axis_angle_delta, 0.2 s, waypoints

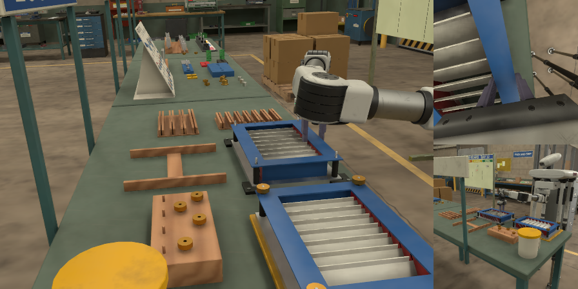R 477 -371 67, 0 0 -100, -100 1 0, 40. Base. Camera 897 719 488, -11 -93 -36, -99 13 -3

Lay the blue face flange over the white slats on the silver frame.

position: 0.0 0.0 0.0; gripper: 5.1
base: 0.0 0.0 0.0
